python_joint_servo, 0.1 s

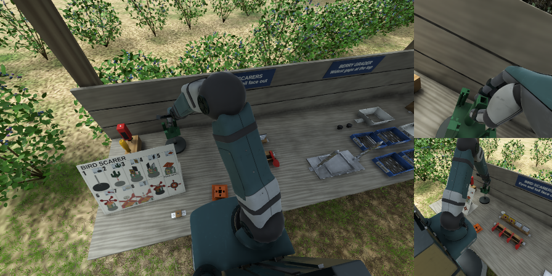R joints -23 33 105 0 29, 621 268 225, 2 32 -95, 100 0 2, 17, tips 16 28 124, 22 59 126, 4 61 125. Torso joints 709. Base. Camera 13 160 852, 59 -11 -80, -17 -98 0
arm.servo_j([-0.399, 0.582, 1.831, -0.005, 0.505])
arm.gripper.move(0.017)
arm.move_thumb(0.016, 0.028, 0.124)
arm.move_index(0.022, 0.059, 0.126)
arm.move_middle(0.004, 0.061, 0.125)
torso.move(0.709)
base.move(0.000, 0.000, 0.000)

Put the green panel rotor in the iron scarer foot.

arm.servo_j([-0.405, 0.633, 1.796, 0.015, 0.363])
arm.gripper.move(0.002)
arm.move_thumb(0.018, 0.044, 0.119)
arm.move_index(0.021, 0.048, 0.122)
arm.move_middle(0.004, 0.056, 0.123)
